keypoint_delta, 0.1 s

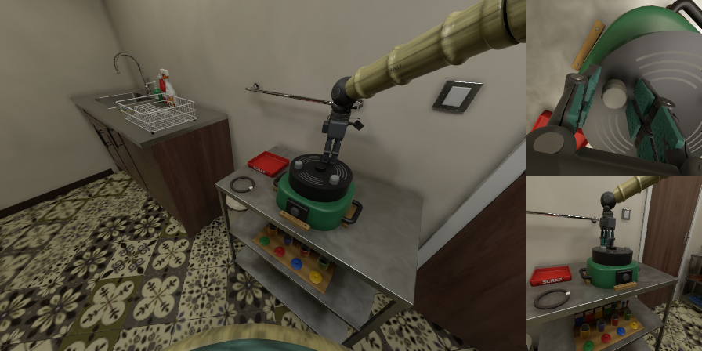R 262 351 599, 0 100 0, -35 0 -94, 44. Camera 529, 0 60 80, 100 0 0

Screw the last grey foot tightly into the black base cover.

R501500500467501504530500497
